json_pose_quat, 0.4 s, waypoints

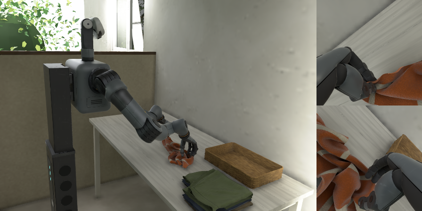R 570 -222 861, -9 -2 -100, 98 15 -9, 42, tips 17 18 123, 26 76 124, 6 76 124, -15 76 121. L 643 95 850, 0 0 -100, -99 -12 0, 0, tips 15 -34 123, 24 -49 124, 6 -52 127, -13 -47 121. Base. Camera -339 -1333 1548, 51 82 -27, 85 -52 4
{"right": {"position": [0.570, -0.222, 0.861], "rotation": [0.030, -0.649, -0.759, 0.036], "gripper": 0.042, "thumb": [0.017, 0.018, 0.123], "index": [0.026, 0.076, 0.124], "middle": [0.006, 0.076, 0.124], "ring": [-0.015, 0.076, 0.121]}, "left": {"position": [0.643, 0.095, 0.850], "rotation": [0.002, -0.748, 0.664, -0.001], "gripper": 0.000, "thumb": [0.015, -0.034, 0.123], "index": [0.024, -0.049, 0.124], "middle": [0.006, -0.052, 0.127], "ring": [-0.013, -0.047, 0.121]}, "base": [0.000, 0.000, 0.000]}

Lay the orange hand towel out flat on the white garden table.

{"right": {"position": [0.567, -0.222, 0.829], "rotation": [0.029, -0.646, -0.762, 0.036], "thumb": [0.017, 0.017, 0.124], "index": [0.026, 0.076, 0.125], "ring": [-0.015, 0.077, 0.121]}, "left": {"rotation": [0.001, -0.751, 0.661, -0.002], "thumb": [0.022, -0.072, 0.104], "index": [0.022, -0.026, 0.113], "middle": [0.006, -0.036, 0.118], "ring": [-0.012, -0.047, 0.121]}}
